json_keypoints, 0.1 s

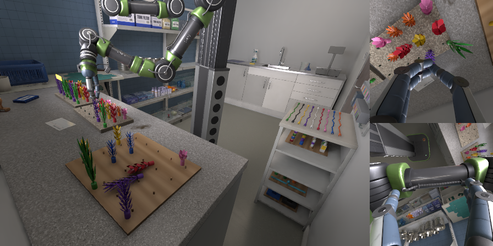R 258 -223 1550, 0 0 -100, 100 0 0, 126, tips 0 -75 146, 12 74 147, -12 74 147. L 605 176 1063, 1 0 -100, 21 98 0, 0, tips 0 5 145, 12 -6 147, -12 -6 146. Base. Camera 558 1020 1324, -40 -80 -45, -91 41 6
{"right": {"points": [257.9, -222.9, 1669.9, 184.6, -222.9, 1550.0, 330.7, -223.0, 1549.7], "thumb": [0.0, -74.8, 145.6], "index": [11.5, 73.6, 146.7], "middle": [-11.5, 73.6, 146.7]}, "left": {"points": [604.8, 176.4, 1182.7, 607.6, 186.1, 1062.7, 603.4, 166.5, 1062.7], "thumb": [0.0, 4.7, 145.2], "index": [11.5, -5.6, 146.6], "middle": [-11.5, -6.4, 146.3]}, "base": [0.0, 0.0, 0.000]}

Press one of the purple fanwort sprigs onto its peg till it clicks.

{"right": {"points": [257.4, -222.9, 1669.9, 184.2, -222.9, 1550.0, 330.3, -223.0, 1549.8]}, "left": {"points": [604.2, 174.8, 1168.1, 606.7, 184.4, 1048.1, 602.6, 164.9, 1048.1], "thumb": [0.0, -3.4, 141.3], "index": [11.5, 1.0, 143.7], "middle": [-11.5, -0.8, 143.8]}, "base": [0.0, -0.1, 0.000]}
